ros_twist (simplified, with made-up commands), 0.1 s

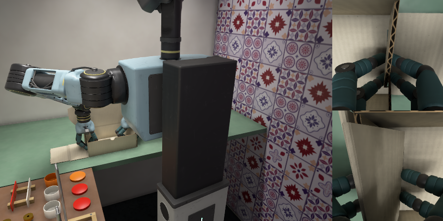R 424 11 6, 0 0 -100, 9 100 0, 32, tips 19 -24 109, 19 24 109, -19 24 109, -19 -24 109. L 446 221 18, 0 0 -100, 9 100 0, 0, tips 18 6 128, 19 -8 127, -19 -4 129, -19 10 131. Base. Camera -605 391 607, 81 -46 -37, -49 -87 1

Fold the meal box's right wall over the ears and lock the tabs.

right_twist: {linear: {x: 0.000, y: 0.000, z: 0.000}, angular: {x: 0.00, y: 0.00, z: 0.00}}
right_gripper: {position: 0.032}
right_thumb: {thumb_x: 0.000, thumb_y: 0.000, thumb_z: 0.000}
right_index: {index_x: 0.000, index_y: 0.000, index_z: 0.000}
right_middle: {middle_x: 0.000, middle_y: 0.000, middle_z: 0.000}
right_ring: {ring_x: 0.000, ring_y: 0.000, ring_z: 0.000}
left_twist: {linear: {x: 0.000, y: 0.000, z: 0.000}, angular: {x: 0.00, y: 0.00, z: 0.00}}
left_gripper: {position: 0.000}
left_thumb: {thumb_x: 0.000, thumb_y: 0.000, thumb_z: 0.000}
left_index: {index_x: 0.000, index_y: 0.000, index_z: 0.000}
left_middle: {middle_x: 0.000, middle_y: 0.000, middle_z: 0.000}
left_ring: {ring_x: 0.000, ring_y: 0.000, ring_z: 0.000}
cmd_vel: {linear: {x: 0.000, y: 0.000}, angular: {z: 0.00}}
